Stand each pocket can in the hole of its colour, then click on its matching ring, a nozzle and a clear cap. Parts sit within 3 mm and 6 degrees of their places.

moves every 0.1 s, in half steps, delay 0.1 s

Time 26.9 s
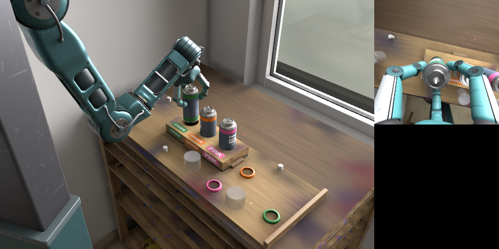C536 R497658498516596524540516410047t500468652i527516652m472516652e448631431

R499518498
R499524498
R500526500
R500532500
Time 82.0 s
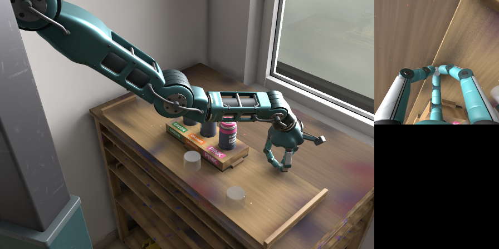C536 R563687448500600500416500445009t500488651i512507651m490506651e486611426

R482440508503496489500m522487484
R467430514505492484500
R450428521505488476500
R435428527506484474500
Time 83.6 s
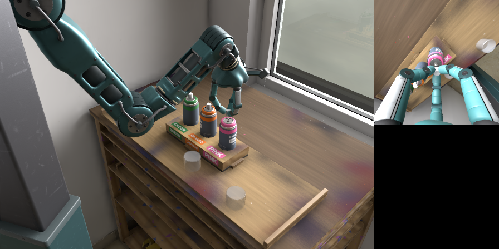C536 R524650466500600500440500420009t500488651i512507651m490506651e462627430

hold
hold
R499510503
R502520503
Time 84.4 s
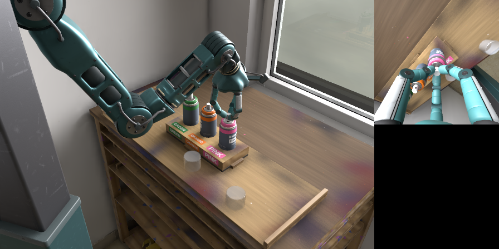C536 R525654467500600500440500420008t500488651i512507651m490506651e461627429

R497538499
R500542500
R500540500
hold
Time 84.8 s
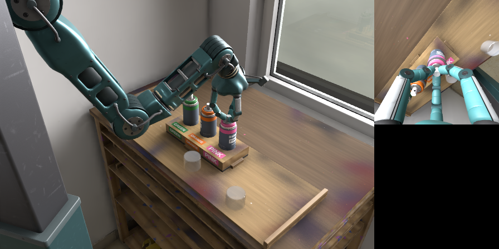C536 R525656467501600501440501420008t500488651i511507650m490506650e460628429

R498522501
R498510501
R500500500
R498492501
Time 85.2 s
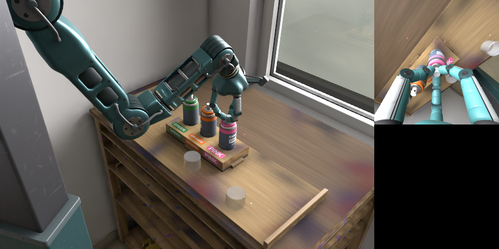C536 R525656467501600500440501420008t500488651i511507650m489506650e460628429

R498490501
hold
hold
hold
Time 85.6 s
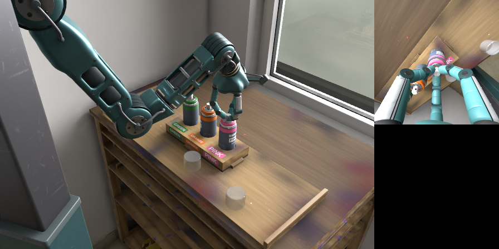C536 R525655467500600500440500420008t500488651i511507651m489506651e461627429

hold
R500506500t500514493i482490489m518490489
R500510500t500505498i494496497m506496497
Rt500499500i501500500m499500500
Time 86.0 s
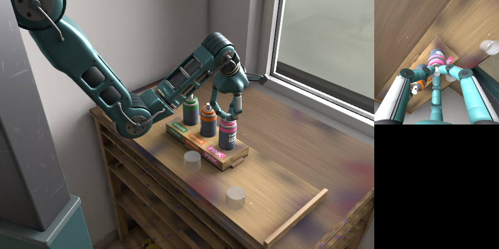C536 R525655467500600500440500420009t500488651i511507651m489506651e461627429

Rt500499500
R500500500t500498500i501501500m499501500
R500498500t500498500i502501500m498501500
R501486497t500494500i505503500m495503500
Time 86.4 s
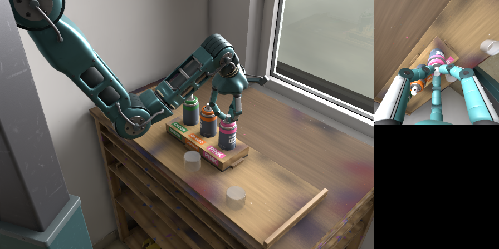C536 R525655467500600500440500420013t500486652i513508651m487507651e460627429

R500474491t500488500i511506500m489507500
R498476460503504494500t500483501i515509501m485509501
R498488428506506485500t500481501i517510501m483510501
R495512406507508480500t500482500i515509501m484509501
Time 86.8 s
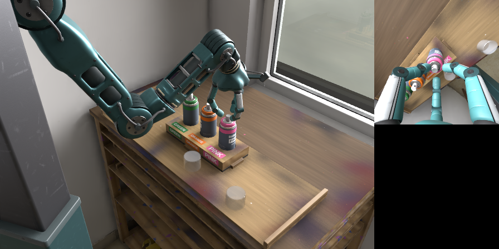C536 R525651464502600501439502420035t500474652i522513651m478513651e461628428

R496528403507508475500
R497544405504508479500t500494500
R499548409500508488500
R501552412496510505500
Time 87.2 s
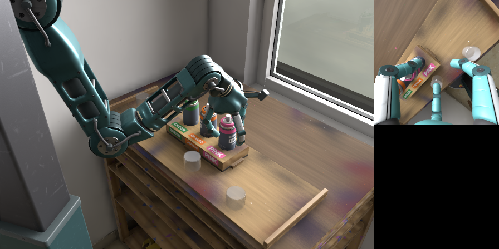C536 R525656444517598505436515424069t500457652i536521652m463521652e447633418

R503552411493510520500
R504550413494508526500
R503544420496506525500
R501534440495506516500
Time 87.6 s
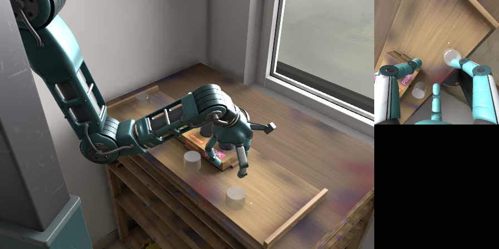C536 R525667426508600502430506428070t500456653i537521652m463522652e447633414

R499520462497504506500
R499510482
R499502494
R500500500
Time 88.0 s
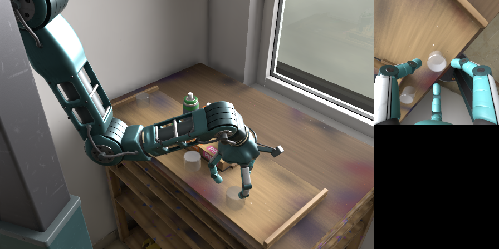C536 R525672416500600500428500430070t500456653i537521652m463522652e450633411

hold
hold
R500512500
R500526500
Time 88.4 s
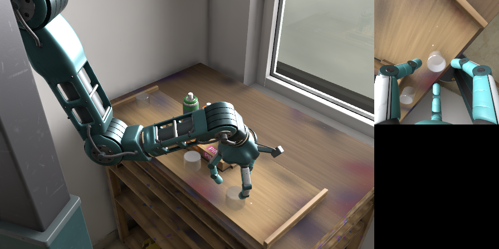C536 R525672416500600500428500430070t500456653i537521652m463522652e449633411

R500542500
R502548499
R500542500
R500526500
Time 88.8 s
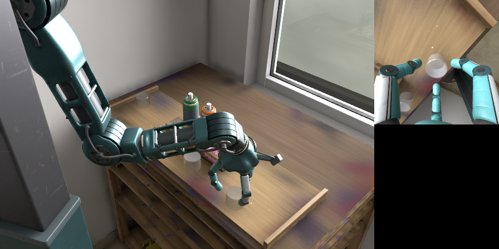C536 R525680416500600500428500430070t500456653i537521652m463522652e448633412

R500512500
hold
hold
hold
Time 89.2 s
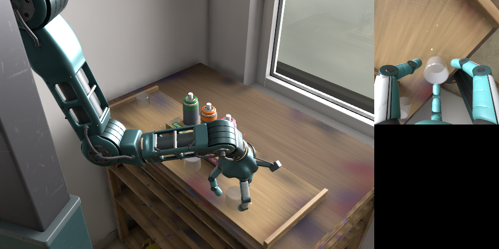C536 R525683416500600500428500430070t500456653i537521652m463522652e448633412

Rt500506500i495497500m505497500
Rt500511500i490494500m510494500
Rt500512500i490494500m510494500
Rt500505500i497498500m504498500
Rt500505499i495497499m505497499
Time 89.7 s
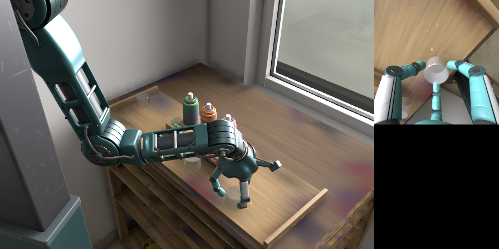C536 R525683416500600500428500430050t500466653i529517653m471517652e448633412

Rt500506498i493496498m507496498
R500492500
R500480500i492496498m507496498
R501456506501500497500t500506499
R499430514500500491500
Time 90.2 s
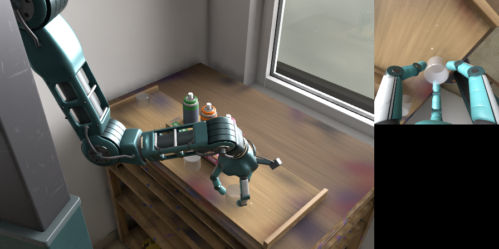C536 R525681416500600500428500430048t500468652i528516652m472516652e448633412

R497418531502498483500
R495420553502494476500
R494428570504492475500
R496432578506492474500
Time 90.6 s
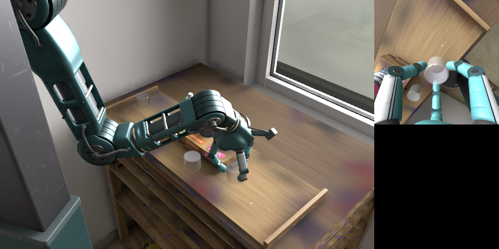C536 R525664424514599501431511428047t500468653i528516652m472516652e445634413

R498436582506492483500
R500436582504492500500
R503438583501492513500
R503444588497492523500
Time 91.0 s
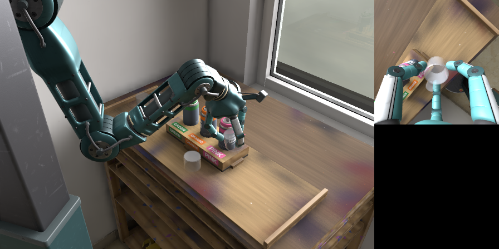C536 R525650441521598506436518425047t500468653i528516652m472516652e445634416

R504460592492490527500
R503478595492492527500
R500492582494494522500
R498502558497496511500
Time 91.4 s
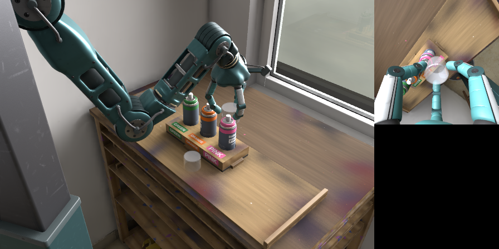C536 R525643461503600501439502421047t500468653i528516652m472516652e462627426

R499504531
R499502510500498500500
hold
hold
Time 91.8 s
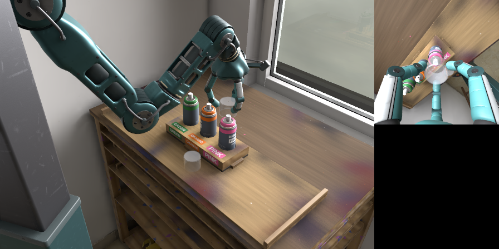C536 R524644466500600499440500420047t500468653i528516652m472516652e465625431

hold
hold
R501512502
R501524502
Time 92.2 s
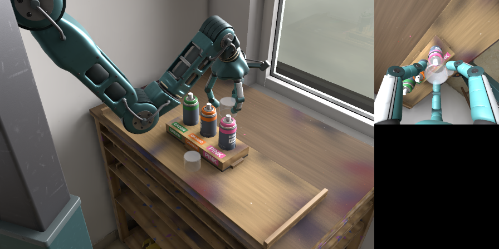C536 R524644466500600500440500420047t500468653i528516652m472516652e465625431

R502532503
R502532503
R501530502
R500524500
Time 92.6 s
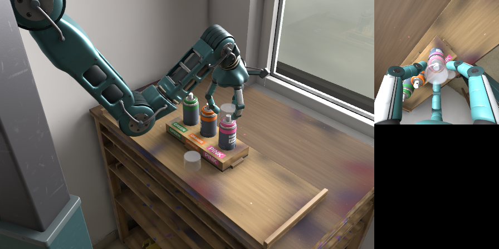C536 R525651467500600499440499420047t500468653i528516652m472516652e463626430

R500520500
R500518500
R500512500
hold
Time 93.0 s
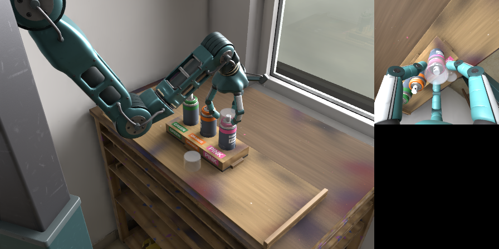C536 R525654467500600500440500420047t500468653i528516652m472516652e461627429

hold
hold
Rt500510496i487494495m512494496
Rt500516494i479489491m519490492
R500514500t500518493i477488490m522488491
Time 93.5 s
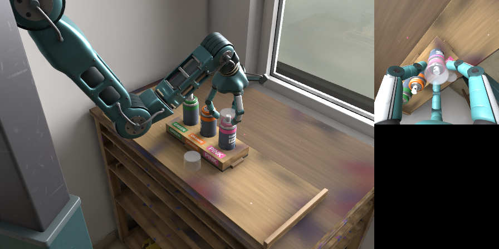C536 R525654467500600500440500420047t500468652i528516652m473516652e461627429

R500524500i477488490m522488491
R498532501i478488490m521489491
R498538501m521488491
R500538500
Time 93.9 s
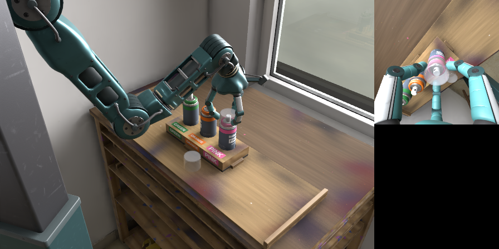C536 R525655467502600501440501420046t500469652i527516651m473515651e460627429

R500534500
R500524500
R500510500
R500500500
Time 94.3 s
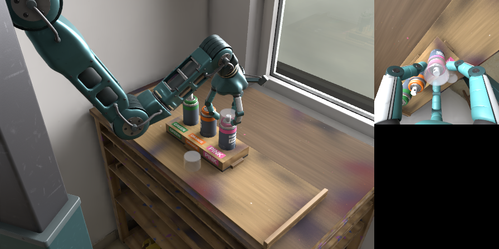C536 R525655467502600500440501420046t500469652i527516651m473515651e460628429

R500490500
R500490500
hold
R497496499
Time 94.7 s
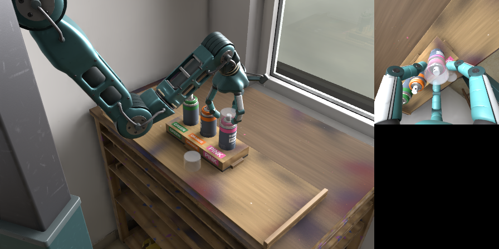C536 R525654467500600500440500420046t500469652i528516651m473515651e461627429

hold
hold
hold
R500506500t500509497i489493496m511494496
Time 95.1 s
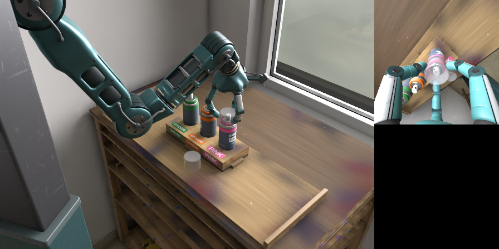C536 R525654467500600500440500420046t500469652i528516651m473515651e461627429

R500510500t500501500i499500500m501500500
Rt500499500i501500500m499500500
Rt500498500i501501500m499501500
R500502500t500498500i501501500m499501500
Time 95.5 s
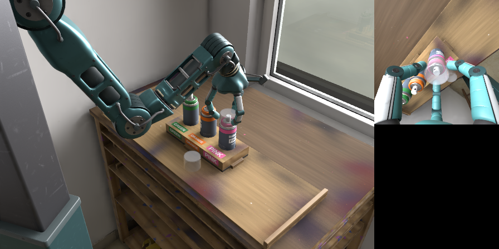C536 R525655467500600500440500420050t500467652i529517652m472516652e461627429

R500498500t500498500i502501500m498501500
R498484501t500492500i508505500m491505500
R497470499t500491500i508505500
R487458493501488497500
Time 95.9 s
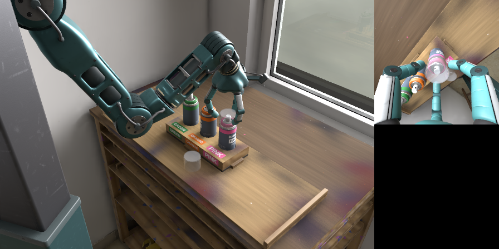C536 R524653467500600500440500420060t500462652i534519652m467519652e461627429

R477454488502476495500m497502500
R469460485504470491500i501500501
R463470484505468488500
R463492484503466489500
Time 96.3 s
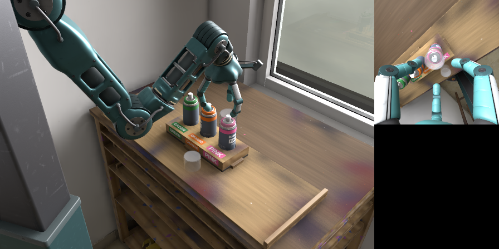C536 R520644465505600502455505411071t500457652i538522652m462522652e461627428

R469512485503466489500
R471532484503466489500
R469544485500466488500
R466550485498466492500
